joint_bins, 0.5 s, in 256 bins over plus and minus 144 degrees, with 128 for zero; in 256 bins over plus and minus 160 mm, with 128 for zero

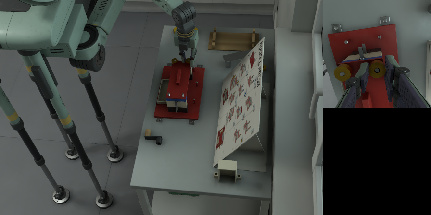R joints -79 108 76 122 68 92 -127, 602 93 134, 0 0 -100, 99 -15 0, 24. Torso joints 618. Base. Camera 840 -1179 1560, -17 57 -80, 98 15 -11

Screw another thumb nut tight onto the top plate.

129 123 126 128 131 132 183 32 128 128 128 128
